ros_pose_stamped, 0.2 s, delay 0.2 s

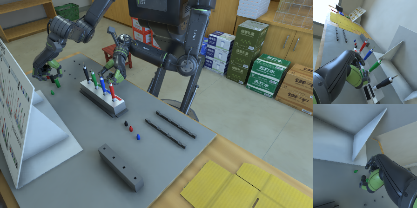R 572 -184 891, 0 1 -100, 75 -66 -1, 12, tips 18 28 106, 18 66 108, 6 44 74, -10 40 66, -21 39 59. L 477 8 897, 88 -27 -39, -29 -96 0, 8, tips 18 -31 106, 18 -64 108, 6 -43 74, -10 -40 66, -22 -39 60. Base. Camera 917 565 1361, -62 -42 -66, -54 84 -3
right_pose: {position: {x: 0.5717, y: -0.1836, z: 0.8912}, orientation: {x: -0.912, y: -0.411, z: 0.000, w: 0.005}}
right_gripper: {position: 0.0119}
right_thumb: {thumb_x: 0.0176, thumb_y: 0.0282, thumb_z: 0.1063}
right_index: {index_x: 0.0176, index_y: 0.0664, index_z: 0.1076}
right_middle: {middle_x: 0.0062, middle_y: 0.0439, middle_z: 0.0741}
right_ring: {ring_x: -0.0096, ring_y: 0.0399, ring_z: 0.0658}
right_little: {little_x: -0.0210, little_y: 0.0386, little_z: 0.0591}
left_pose: {position: {x: 0.4772, y: 0.0076, z: 0.8975}, orientation: {x: 0.825, y: -0.125, z: 0.546, w: 0.082}}
left_gripper: {position: 0.0082}
left_thumb: {thumb_x: 0.0176, thumb_y: -0.0305, thumb_z: 0.1064}
left_index: {index_x: 0.0181, index_y: -0.0643, index_z: 0.1079}
left_middle: {middle_x: 0.0059, middle_y: -0.0432, middle_z: 0.0740}
left_ring: {ring_x: -0.0099, ring_y: -0.0400, ring_z: 0.0655}
left_little: {little_x: -0.0217, little_y: -0.0388, little_z: 0.0597}
base: {forward: 0.0000, left: 0.0000, turn_left: 0.000}

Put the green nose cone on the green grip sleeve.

right_pose: {position: {x: 0.5904, y: -0.1843, z: 0.8635}, orientation: {x: -0.911, y: -0.412, z: -0.003, w: 0.003}}
right_gripper: {position: 0.0121}
right_thumb: {thumb_x: 0.0179, thumb_y: 0.0284, thumb_z: 0.1068}
right_index: {index_x: 0.0176, index_y: 0.0664, index_z: 0.1075}
right_middle: {middle_x: 0.0062, middle_y: 0.0440, middle_z: 0.0735}
right_ring: {ring_x: -0.0097, ring_y: 0.0399, ring_z: 0.0655}
right_little: {little_x: -0.0206, little_y: 0.0389, little_z: 0.0584}
left_pose: {position: {x: 0.4771, y: 0.0072, z: 0.8975}, orientation: {x: 0.825, y: -0.125, z: 0.545, w: 0.082}}
left_gripper: {position: 0.0084}
left_thumb: {thumb_x: 0.0175, thumb_y: -0.0307, thumb_z: 0.1064}
left_index: {index_x: 0.0181, index_y: -0.0641, index_z: 0.1078}
left_middle: {middle_x: 0.0058, middle_y: -0.0436, middle_z: 0.0737}
left_ring: {ring_x: -0.0099, ring_y: -0.0400, ring_z: 0.0657}
left_little: {little_x: -0.0210, little_y: -0.0395, little_z: 0.0588}
base: {forward: 0.0000, left: -0.0002, turn_left: 0.000}
